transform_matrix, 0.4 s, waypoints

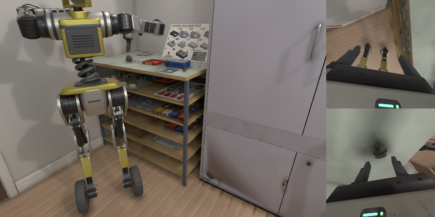R 482 -313 945, 6 18 -98, -94 34 0, 59. L 403 -2 1003, 0 0 -100, 0 -100 0, 110. Base. Camera -1120 -3 1156, 86 -31 -41, -35 -93 -3
right matrix: -0.336 -0.940 0.062 0.482 -0.922 0.342 0.182 -0.313 -0.192 0.004 -0.981 0.945; gripper: 0.059
left matrix: 1.000 0.000 0.000 0.403 0.000 -1.000 0.000 -0.002 0.000 0.000 -1.000 1.003; gripper: 0.110
base: 0.000 0.000 0.000

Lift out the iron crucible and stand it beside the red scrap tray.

right matrix: -0.332 -0.939 -0.086 0.489 -0.909 0.343 -0.236 -0.291 0.251 0.000 -0.968 0.934
